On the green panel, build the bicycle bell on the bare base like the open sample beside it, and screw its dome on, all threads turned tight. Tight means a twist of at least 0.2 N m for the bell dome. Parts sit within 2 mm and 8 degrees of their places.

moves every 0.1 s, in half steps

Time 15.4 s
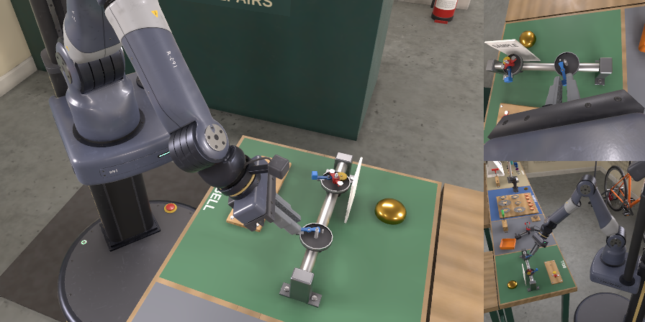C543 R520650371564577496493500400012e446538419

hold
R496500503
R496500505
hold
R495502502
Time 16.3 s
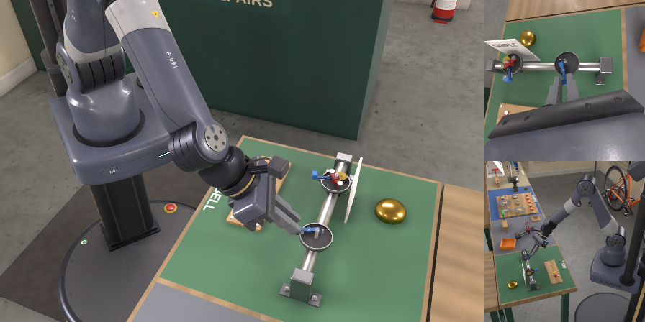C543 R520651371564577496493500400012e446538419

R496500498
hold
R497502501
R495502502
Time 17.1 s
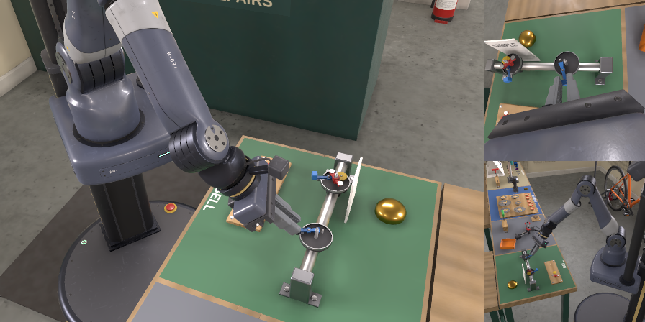C543 R520651371564577495493500400012e446538419

hold
R496502503498500499511
hold
hold
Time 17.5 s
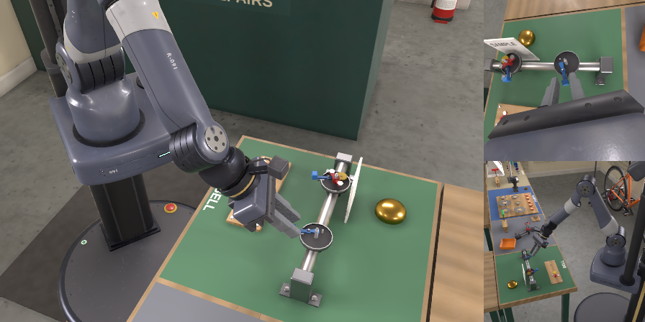C543 R520651371564577495493499400023e446538419

R496502500
R496500500
R495492502
R492484503
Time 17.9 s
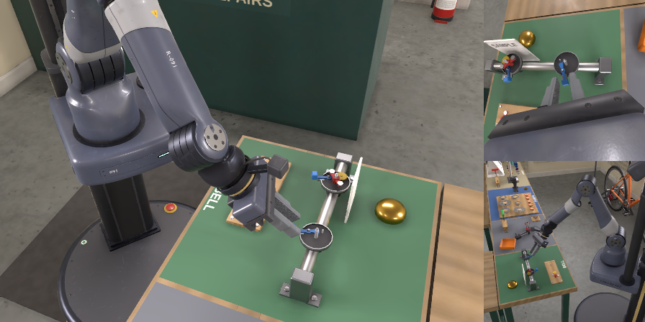C543 R519650371564577495492499400023e446538419

R485476504
R476472504
R469472505
R469478505
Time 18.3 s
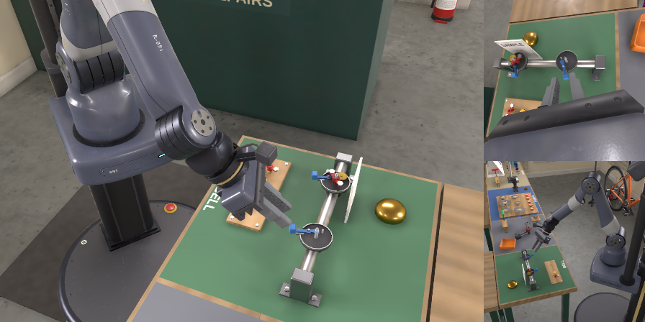C543 R515644372564576495492499400023e441534423

R479488503
hold
hold
hold
R493494519500494500517
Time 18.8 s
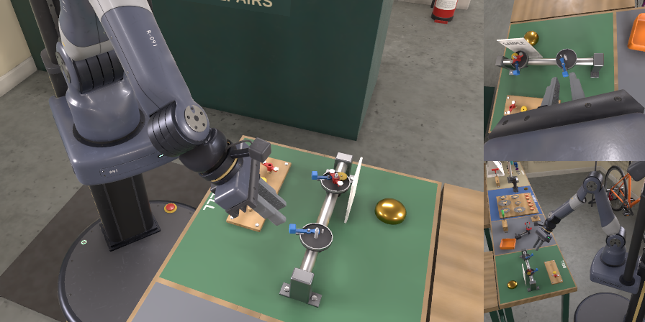C543 R513643372564577495492499400023e440533424

R488488539501488498500
R480488559501480498500
R474494572500476500500
R471500588500470500500
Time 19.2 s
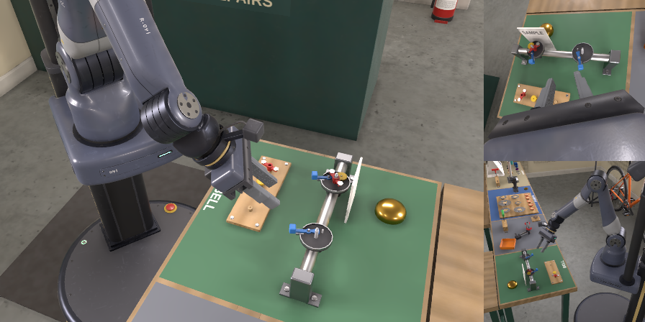C543 R510641383564576503506499400040e436530430

R468510598500466500500
R469524601500466500500
R475534594501468498500
R484544583503468499500
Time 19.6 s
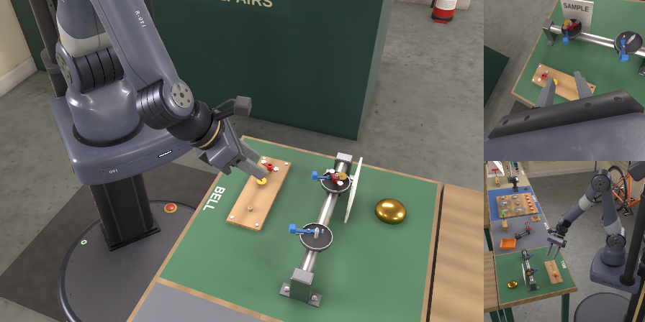C543 R504645404562576519530499405040e435529433

R496548564502472501500
R505544540500480500500
R507536523500486500500
R504520511
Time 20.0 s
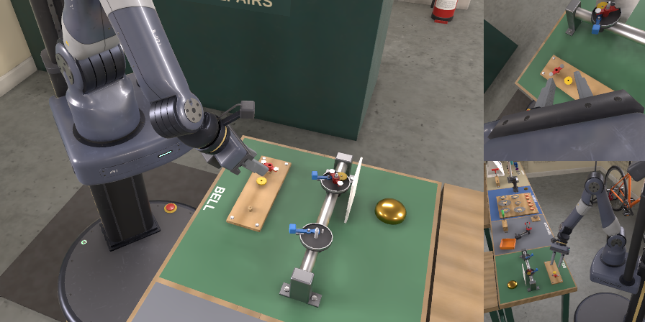C543 R505654414557577529546500411040e443533428

hold
hold
hold
R505516503501498498494
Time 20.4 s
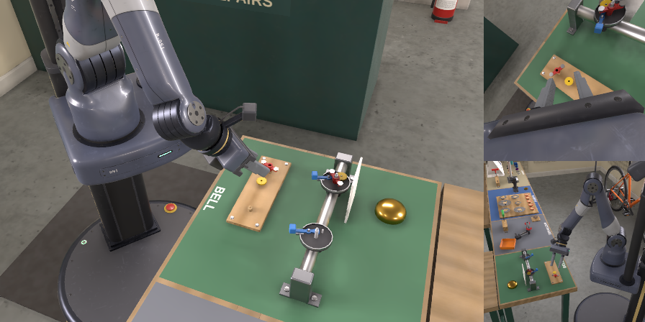C543 R506655414557577530546500411039e443533428

R512528503
R510536503500500500500
R501534503
R497530501
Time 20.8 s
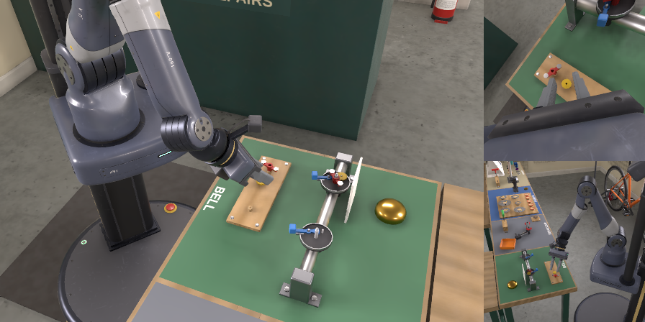C543 R508663415557577530547500412034e449537423

R497524501
R497514501
hold
R496502503
R496502503500500500466
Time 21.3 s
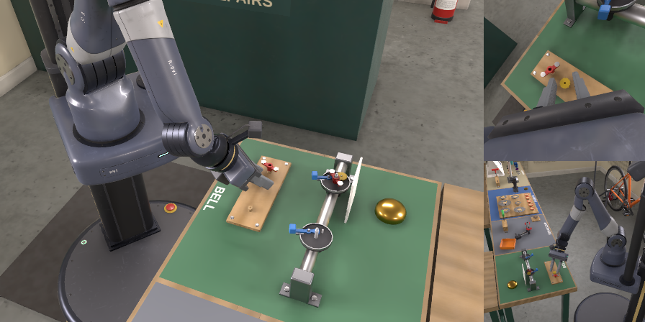C543 R508665415557576530547500412034e451539420

hold
hold
hold
hold
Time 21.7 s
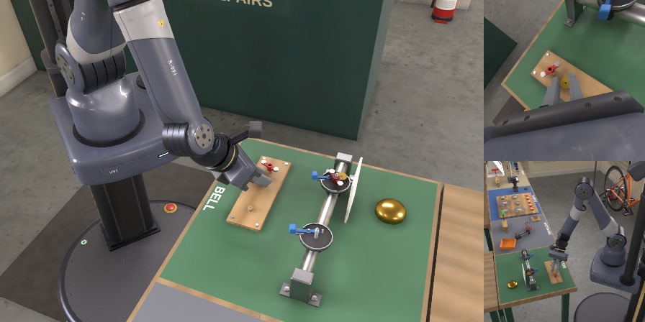C543 R508665415557577530547500412019e451539420

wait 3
R497486501
R498468499
R500452491
R502442481
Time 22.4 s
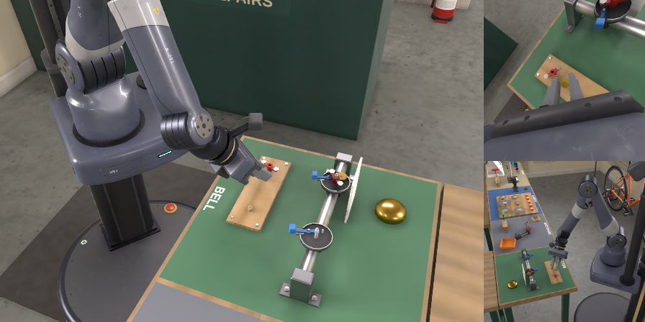C543 R508659414557577530547500412019e447536425

R507436463
R513436446
R518448431
R522458422
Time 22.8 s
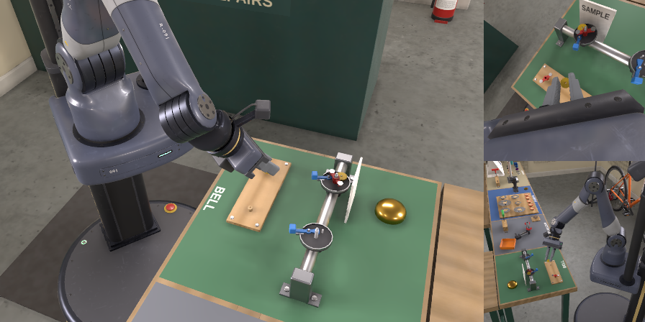C543 R512645402557577530547500412019e441532428

R524472414
R525482410
R523494411
R523502416
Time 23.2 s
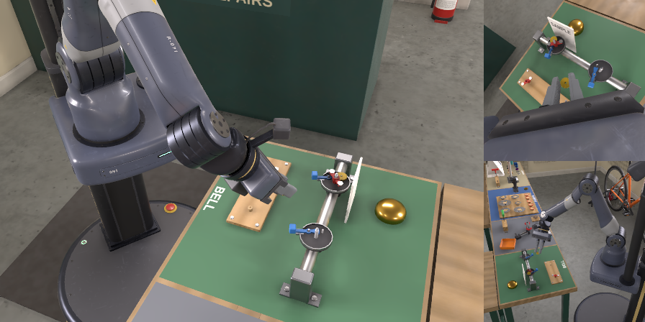C543 R517641382557577531547501412019e444537419

R519508423498500499500
R518512435
R512514452
R507512468
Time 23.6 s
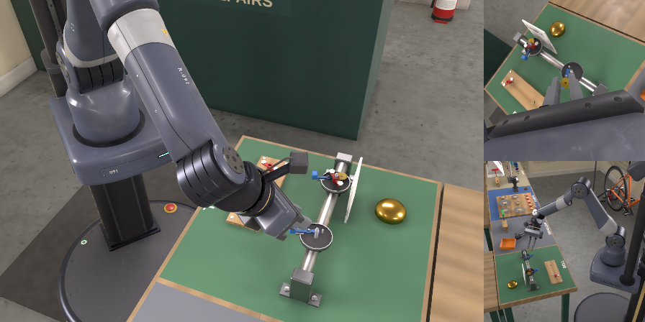C543 R522643368557577530547500412019e448544409

R502506483
R499502497
hold
hold
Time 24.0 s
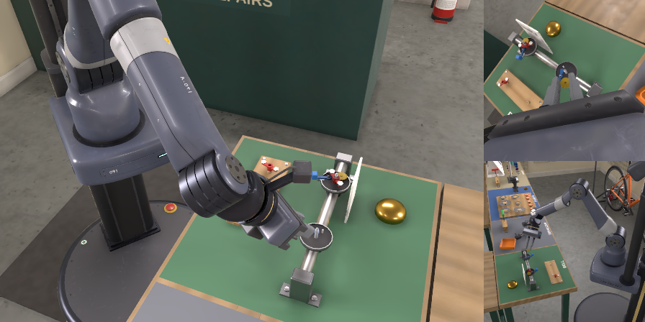C543 R522644366557577530547500412019e448545408

R513502511
R528504520
R535504524
R533502520
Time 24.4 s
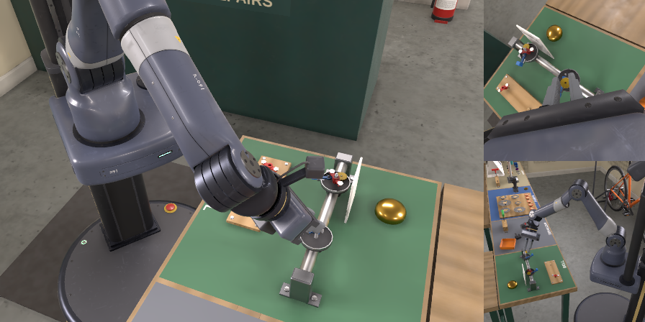C543 R528645369557577530547500412019e451546409

R524504516
R514506511
R505512507
R500516504
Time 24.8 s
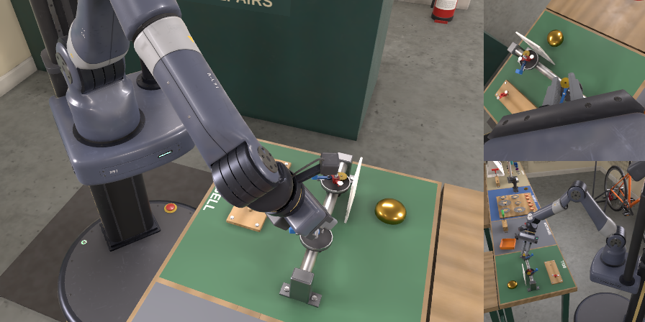C543 R532646371557577530547500412019e454547409

R498516504
R497516501
R497512501
R497510501
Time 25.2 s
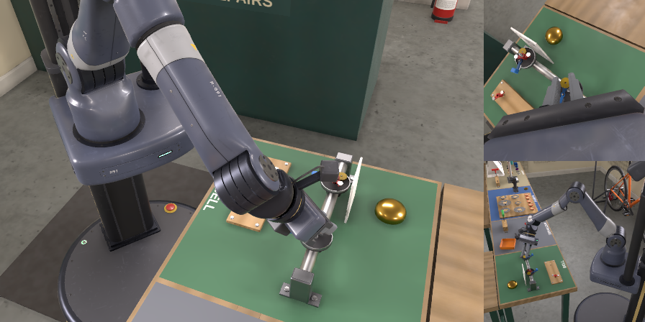C543 R533649371557577530547500412019e455549408

R496508503
R496508503
hold
hold
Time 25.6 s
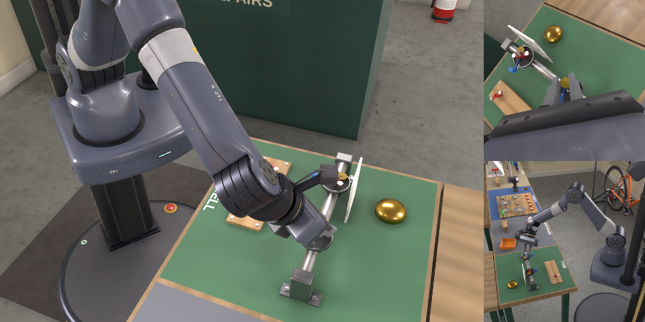C543 R533651371557577530547500412019e455549408

hold
R497504501
R496506503
R496504503
R496502503500498500510
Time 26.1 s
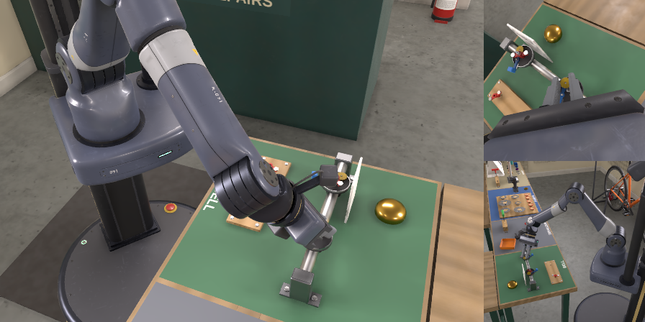C543 R533652371557577530547500412019e456549408

R497500501500498500508
hold
hold
hold
R496492503
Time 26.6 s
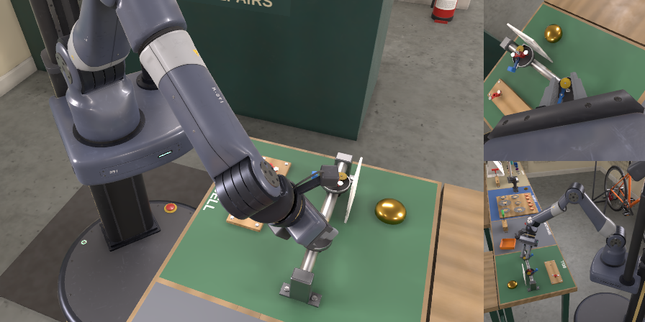C543 R533652371556577530548500412027e456550407

R495482502
R493474501
R490470497
R479468492
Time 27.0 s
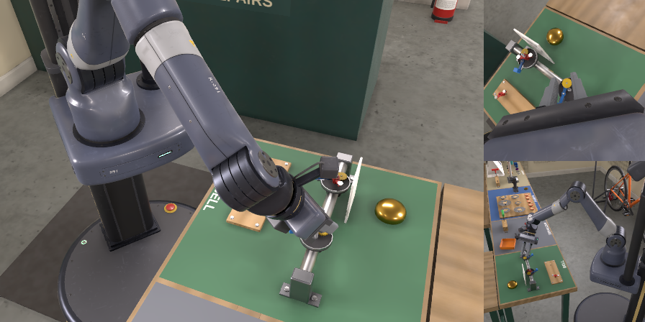C543 R532647371556577530548500412027e454547409

R467470486
R458478482
R458486482
R472494489
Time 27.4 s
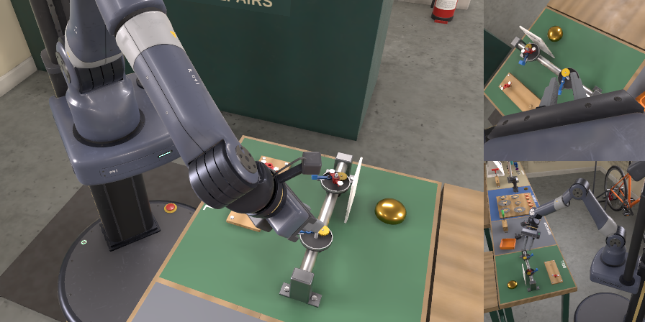C543 R524641367557577530547500412027e449545409

hold
hold
hold
R495496511502508501509
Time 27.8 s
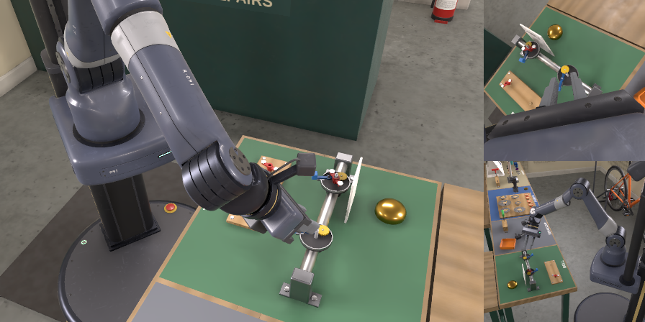C543 R523641366557577530547500412027e448545409

R491492523502518501500
R486490538504528502500
R484490548504536502500
R480490559505544504500
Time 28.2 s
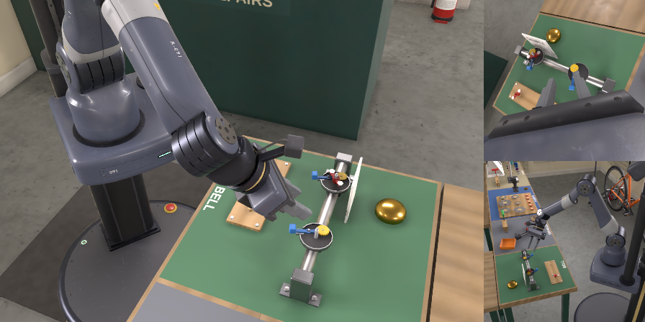C543 R521639375561577518525503403036e445538418

R478492569505550504500
R474496578505554504500
R470500585504556502500
R470504590502554501500
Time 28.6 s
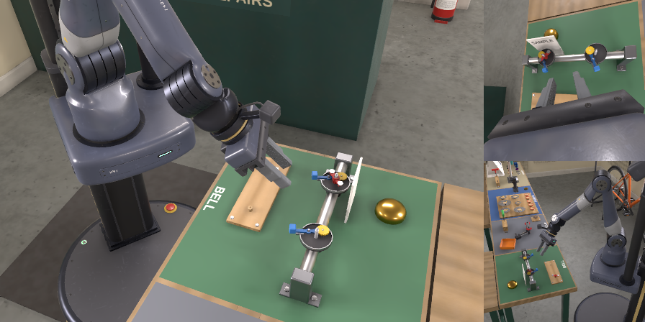C543 R516638392562578495484506402036e437528436

R469510592501550503500
R471516588499544502500
R470522585497540501500
R472528582497536501500
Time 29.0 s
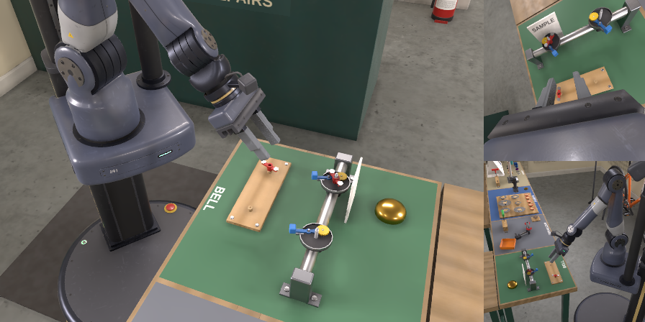C543 R510641412557578474453505412036e430525450

R479534572496528498500
R488544558496524500500
R495548542495522502500
R500544522494518504500
